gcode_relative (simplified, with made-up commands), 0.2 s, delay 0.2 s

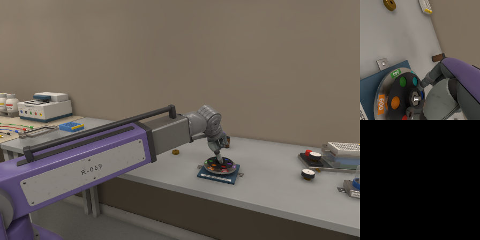R 657 -332 57, 13 -35 -93, 93 36 -1, 16, tips 15 18 122, 15 66 123, 7 33 70, -8 29 64, -17 31 57. Base. Camera -132 -501 431, 88 38 -27, 40 -92 0

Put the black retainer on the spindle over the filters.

G91 G1 X0.0 Y1.2 Z2.1 A0.0 B0.0 C0.0 S19.2
M100 (thumb) -0.1 -1.5 0.1
M100 (index) -0.9 1.5 0.0
M100 (ring) 1.0 -0.1 0.8
